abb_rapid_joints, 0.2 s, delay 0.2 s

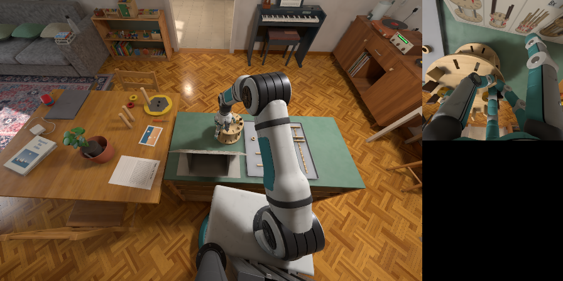R joints -24 53 88 1 37 -32, 609 252 173, 3 2 -100, 56 83 4, 3, tips 0 -8 146, 90 -29 145, 6 8 147, -6 8 147, -89 -29 145. Torso joints 864. Base. Camera 9 203 995, 50 10 -86, 20 -98 0
MoveAbsJ [-24.3,52.9,87.6,0.9,37.3,-32.2], vmax, fine, tool0;
g_MoveTo 3.2;
Set_thumb [0.0,-8.5,146.1];
Set_index [89.7,-28.9,145.3];
Set_middle [5.9,8.3,146.5];
Set_ring [-5.9,8.2,147.2];
Set_little [-89.3,-28.8,144.6];
Set_torso [864.4];
Set_base [0.0,0.0,0.0];

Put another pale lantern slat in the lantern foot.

MoveAbsJ [-24.3,52.8,87.6,0.9,37.3,-32.3], vmax, fine, tool0;
g_MoveTo 7.4;
Set_thumb [0.0,-11.0,145.7];
Set_index [90.6,-29.3,144.9];
Set_middle [6.3,9.6,146.8];
Set_ring [-7.6,10.1,147.2];
Set_little [-90.3,-29.3,144.1];
